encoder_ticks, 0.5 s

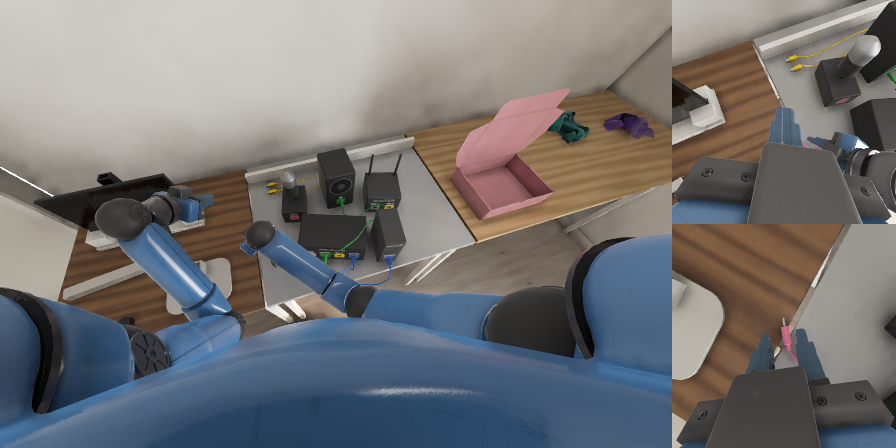R joints -53 21 84 -1 -75 2, 444 253 65, 32 38 -87, 78 -63 0, 29. L joints 30 9 138 32 -108 -31, 490 322 270, 68 -18 -71, -34 -94 -9, 0. Torso joints 652. Base. Camera 96 -5 781, 49 -4 -87, -8 -100 0
1450,2290,3003,2037,1191,2067,29,2387,2145,3620,2409,816,1693,0,652,0,0,2048

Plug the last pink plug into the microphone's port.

1453,2286,2934,2044,1268,2060,29,2387,2145,3620,2409,816,1693,0,652,0,0,2048
